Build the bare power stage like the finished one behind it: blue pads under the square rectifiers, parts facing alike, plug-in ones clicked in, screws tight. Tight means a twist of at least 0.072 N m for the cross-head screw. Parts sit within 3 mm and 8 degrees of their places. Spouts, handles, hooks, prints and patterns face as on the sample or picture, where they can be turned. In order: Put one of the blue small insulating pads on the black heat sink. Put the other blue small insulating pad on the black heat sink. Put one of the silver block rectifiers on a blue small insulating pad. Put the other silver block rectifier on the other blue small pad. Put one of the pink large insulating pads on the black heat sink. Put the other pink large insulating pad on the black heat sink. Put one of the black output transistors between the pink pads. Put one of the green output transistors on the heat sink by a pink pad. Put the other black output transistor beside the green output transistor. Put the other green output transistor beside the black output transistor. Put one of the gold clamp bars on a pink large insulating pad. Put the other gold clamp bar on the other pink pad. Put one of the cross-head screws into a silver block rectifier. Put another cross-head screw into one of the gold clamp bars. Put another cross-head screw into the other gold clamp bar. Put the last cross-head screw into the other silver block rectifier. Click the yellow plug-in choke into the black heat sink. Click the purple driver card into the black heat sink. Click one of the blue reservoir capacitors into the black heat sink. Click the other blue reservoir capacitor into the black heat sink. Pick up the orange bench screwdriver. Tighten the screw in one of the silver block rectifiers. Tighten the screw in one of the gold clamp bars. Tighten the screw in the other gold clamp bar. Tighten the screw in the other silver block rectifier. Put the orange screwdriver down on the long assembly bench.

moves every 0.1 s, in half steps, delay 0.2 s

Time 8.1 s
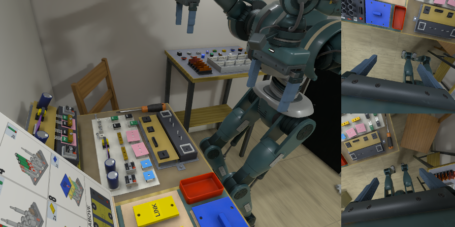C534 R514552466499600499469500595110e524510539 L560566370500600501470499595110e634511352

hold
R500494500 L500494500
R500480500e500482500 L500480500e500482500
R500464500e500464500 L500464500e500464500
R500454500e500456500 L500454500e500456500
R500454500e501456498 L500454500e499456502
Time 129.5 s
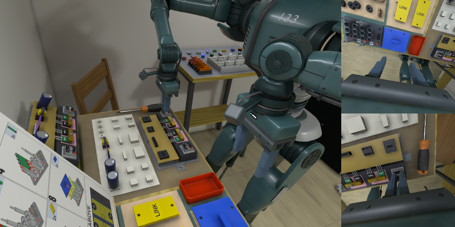C534 R501619432500600499465501594008e492533500 L544582332501600500465500594062e605535289

hold
R500500500
hold
hold
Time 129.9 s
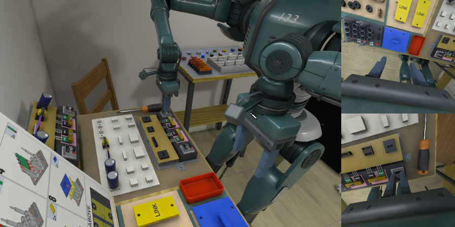C534 R501619432500600499465501594013e492533500 L544582332501600500465500594062e605535289

R499490497
R492482493
R472480476
R451486457502500501520
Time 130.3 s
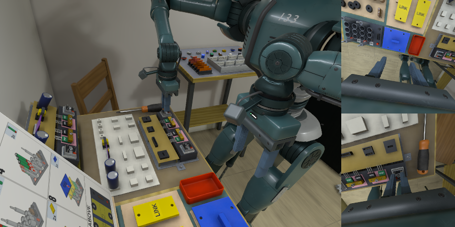C534 R501618432500600499465501594013e493533500 L544582332501600500465500594062e605535289

R435494441
R425502432
R423506431
R419506430e490512427
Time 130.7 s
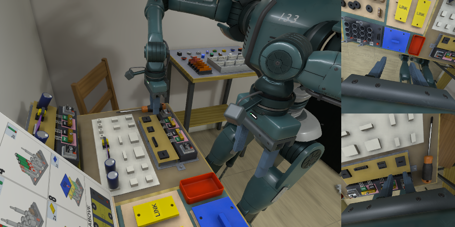C534 R489616422500600500465500594031e490532493 L544582332501600500465500594062e605535289

R421506431e493512422
R419506430
R421510431499500502500
R421510433
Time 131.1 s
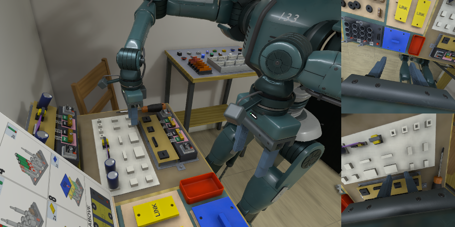C534 R471617407500600500465500594033e488535477 L544583332501600500465500594062e605535289

R432514443
R446520453
R469522473
R488520490
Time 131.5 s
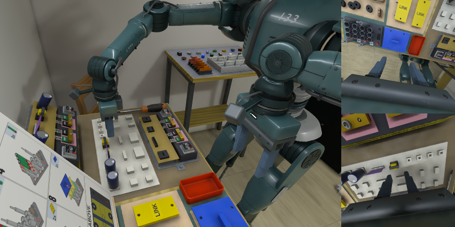C534 R455619394500600500465500594033e489542458 L544582332501600500465500594062e605535289

R496512499
R497506501
hold
hold
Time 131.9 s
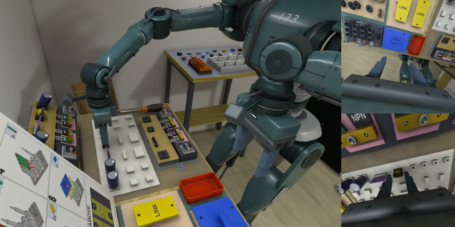C534 R452623391500600500465500594033e491546452 L544582332501600500465500594062e605535289

R500508500501502503500
R500514500
R502518501
R502518501
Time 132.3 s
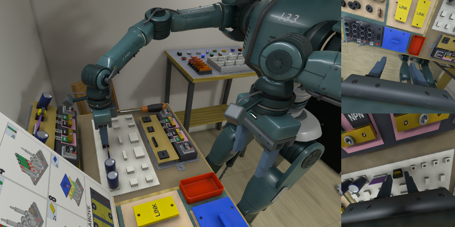C534 R452624391499600500466499594033e491546451 L544582332501600500465500594062e605535289

R500512500
hold
hold
R500500500500500500485
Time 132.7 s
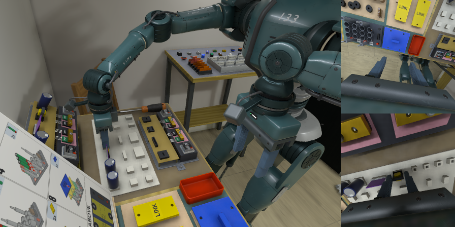C534 R452627391499600500466499594033e492548451 L544582332501600500465500594062e605535289

hold
hold
hold
hold
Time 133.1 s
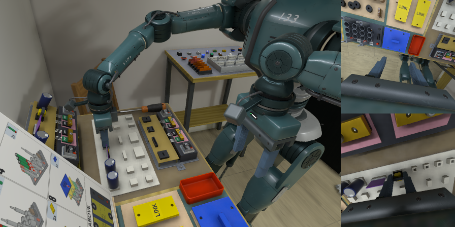C534 R452627391499600500466499594027e492548451 L544582332501600500465500594062e605535289

hold
R500492500
R502480501
R509464505
R522454511
R545456525
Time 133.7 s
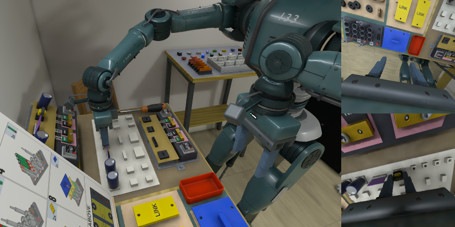C534 R453624392498600500466499594027e491547451 L544582332501600500465500594062e605535289

R568466538
R580482546e490462570
R587492549e495466563
R586500546
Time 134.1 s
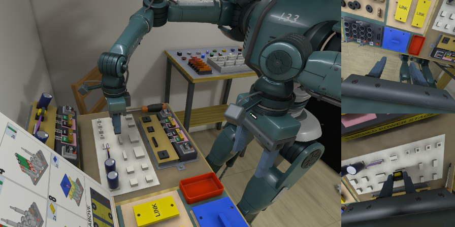C534 R464616398498600500466499594027e488539463 L544582332501600500465500594062e605535289

R583504543
R569510539499500497500
R554516530
R529518515501498498500
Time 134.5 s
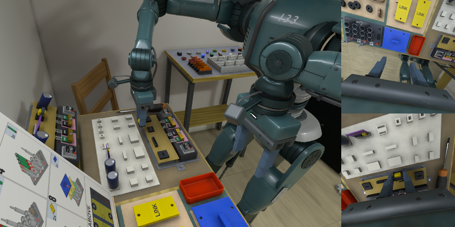C534 R483616407498600500466500594027e488533475 L544582332500600500465500594062e605535289

R511518506
R502512501
hold
hold
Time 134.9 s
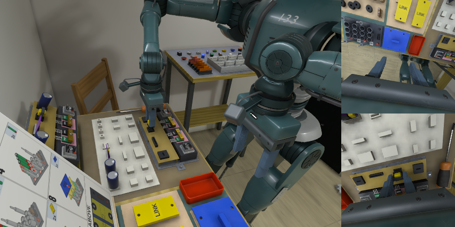C534 R488619410499600500465500594027e488534479 L544582332501600500465500594062e605535289

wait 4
R500504500
R500508500
R500514500
R500518500
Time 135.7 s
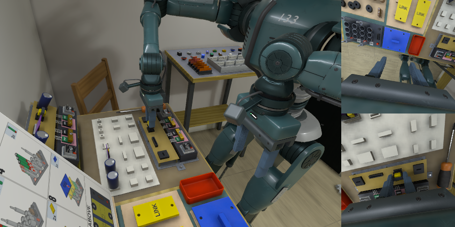C534 R488620410499600500465500594027e488535478 L544582332501600500465500594062e605535289

R500522500
R500526500
R500534500
R500540500
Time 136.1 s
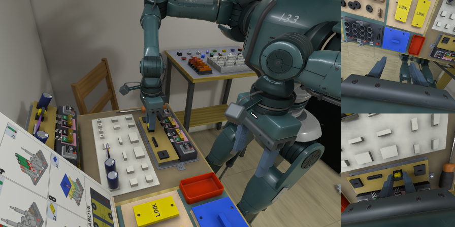C534 R488622410499600500465500594027e488536478 L544582332500600500465500594062e605535289

R500542500
hold
hold
hold
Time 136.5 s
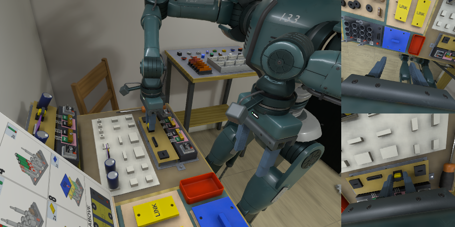C534 R488623410498600500465500594027e488537477 L545582332500600500465500594062e605535289

R500528500
R500518500
R500508500
R500498500
R500496500
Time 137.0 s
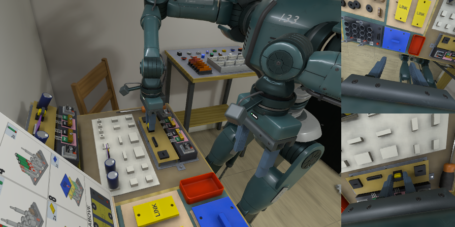C534 R488623410498600500465500594027e488537478 L544582332500600500465500594062e605535289

hold
hold
hold
R500496500501500498510
R500496500501500498505
